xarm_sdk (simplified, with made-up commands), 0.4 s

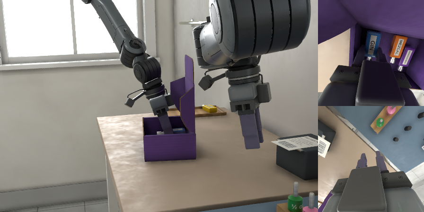R 208 -154 938, 14 -11 -98, -66 -75 -1, 30. L 172 310 839, 28 -7 -96, -24 -97 0, 35. Base. Camera -196 -833 1182, 28 94 -21, 96 -29 -3
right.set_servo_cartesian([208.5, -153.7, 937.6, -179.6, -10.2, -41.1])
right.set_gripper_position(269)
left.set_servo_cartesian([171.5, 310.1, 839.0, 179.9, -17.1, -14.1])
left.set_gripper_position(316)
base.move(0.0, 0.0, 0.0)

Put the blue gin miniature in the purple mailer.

right.set_servo_cartesian([208.6, -153.4, 937.6, -179.6, -10.2, -41.1])
left.set_servo_cartesian([171.9, 310.1, 823.9, 179.9, -17.1, -14.1])
left.set_gripper_position(452)
base.move(0.1, -0.2, 0.0)
